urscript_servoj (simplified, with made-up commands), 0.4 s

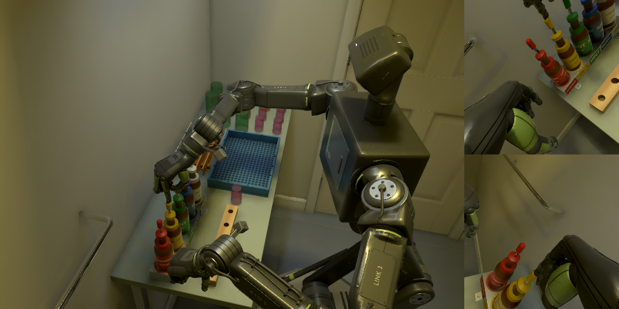R joints 79 22 -74 97 -131 61 -132, 550 54 242, 16 20 -97, 83 49 24, 0, tips 21 44 81, 17 47 124, 6 44 75, -10 40 66, -23 39 59. L joints 62 66 -62 110 75 -59 8, 480 255 165, 0 0 -100, -83 56 1, 41, tips 15 -8 125, 15 -85 125, 6 -43 75, -10 -41 66, -21 -39 59. Torso joints 437. Base. Camera 410 800 1021, -3 -77 -64, -100 2 2
right: servoj([1.3798, 0.3796, -1.2982, 1.6870, -2.2781, 1.0716, -2.3039])
right: rq_move(255)
right: set_thumb([0.021, 0.044, 0.081])
right: set_index([0.017, 0.047, 0.124])
right: set_middle([0.006, 0.044, 0.075])
right: set_ring([-0.010, 0.040, 0.066])
right: set_little([-0.023, 0.039, 0.059])
left: servoj([1.0771, 1.1542, -1.0805, 1.9286, 1.3171, -1.0346, 0.1425])
left: rq_move(145)
left: set_thumb([0.015, -0.008, 0.125])
left: set_index([0.015, -0.085, 0.125])
left: set_middle([0.006, -0.043, 0.075])
left: set_ring([-0.010, -0.041, 0.066])
left: set_little([-0.021, -0.039, 0.059])
set_torso([0.437])
set_base([0.000, 0.000, 0.0000])

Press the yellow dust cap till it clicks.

right: servoj([1.3496, 0.3753, -1.3246, 1.6671, -2.2894, 1.0600, -2.3086])
right: set_thumb([0.022, 0.044, 0.080])
right: set_index([0.017, 0.049, 0.125])
left: servoj([1.0788, 1.1506, -1.0805, 1.9223, 1.3200, -1.0365, 0.1383])
left: set_index([0.014, -0.085, 0.126])
left: set_middle([0.006, -0.044, 0.075])
set_base([0.000, 0.000, 0.0003])
